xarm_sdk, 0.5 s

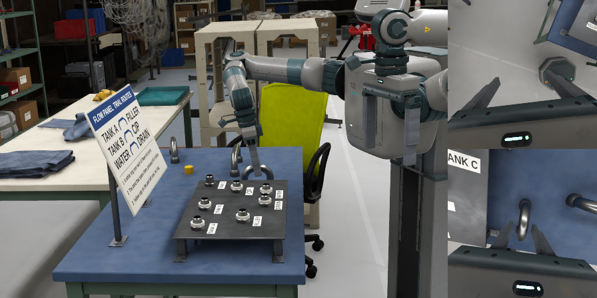R 370 -283 64, -16 6 -99, -37 -93 1, 52. L 422 530 350, 0 0 -100, 0 -100 0, 128. Base. Camera 1170 1549 725, -33 -90 -28, -93 36 -5
right.set_servo_cartesian([370.0, -283.4, 63.9, 179.7, 9.7, -21.6])
right.set_gripper_position(342)
left.set_servo_cartesian([422.0, 529.9, 349.8, 179.9, 0.1, 0.1])
left.set_gripper_position(850)
base.move(0.0, 0.0, 0.0)

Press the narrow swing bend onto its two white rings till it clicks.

right.set_servo_cartesian([370.6, -283.9, 64.3, 179.7, 9.8, -21.6])
right.set_gripper_position(3)
left.set_servo_cartesian([422.2, 529.9, 349.7, 180.0, 0.0, 0.1])
